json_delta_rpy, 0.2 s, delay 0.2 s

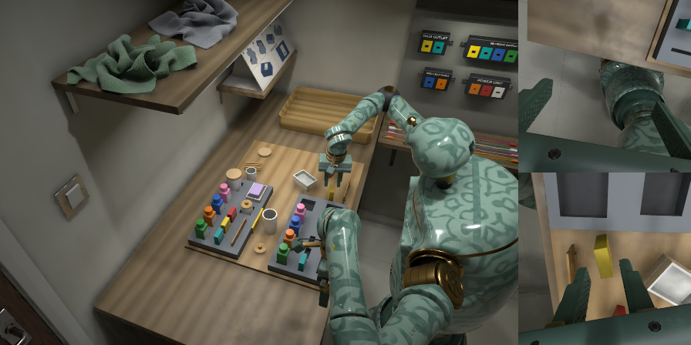R 415 -217 103, 0 -1 -100, 97 26 -1, 33. L 318 266 230, 0 0 -100, 0 -100 0, 110. Base. Camera 267 797 1058, 29 -68 -67, -93 -37 -3

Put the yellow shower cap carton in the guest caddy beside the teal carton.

{"right": {"position": {"x": -0.7, "y": -0.3, "z": -15.6}}}
